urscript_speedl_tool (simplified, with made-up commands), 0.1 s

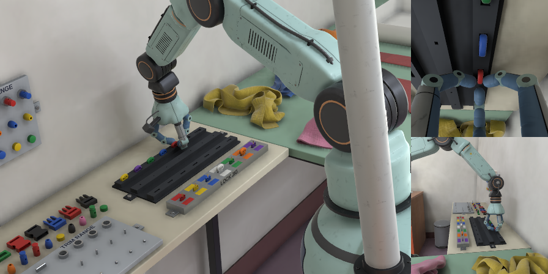R -131 837 1587, 12 98 17, -44 -11 89, 14, tips 0 -15 133, 13 8 133, -13 8 133. Base. Camera 855, -3 46 89, 100 7 0

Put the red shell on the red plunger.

speedl(in_tool([0.000, 0.000, 0.000, 0.00, 0.00, 0.00]), a=5)
rq_move(242)
set_thumb([0.000, 0.025, 0.000])
set_index([-0.024, -0.012, 0.000])
set_middle([0.023, -0.017, 0.002])
set_base([0.000, 0.000, 0.00])
